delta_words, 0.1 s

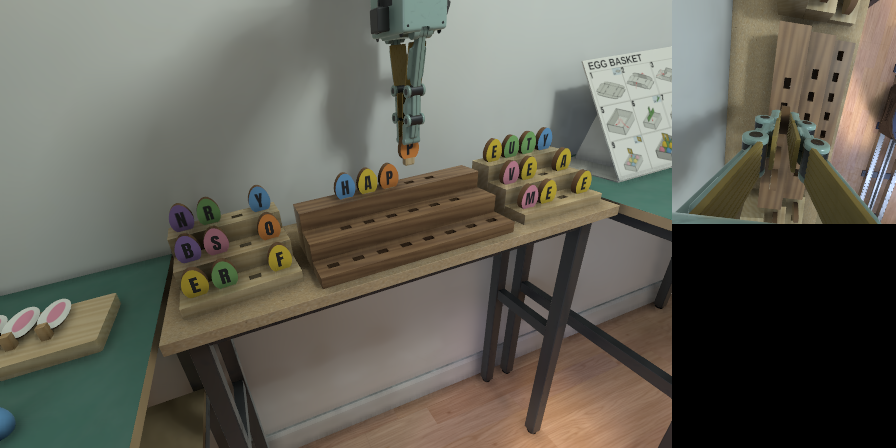R 123 145 661, -1 100 -1, 32 -1 -95, 10. Base. Camera 1144, -5 44 89, 99 11 0

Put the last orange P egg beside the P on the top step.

R right 1 down 24 tipaway 1 close 10 B500500500
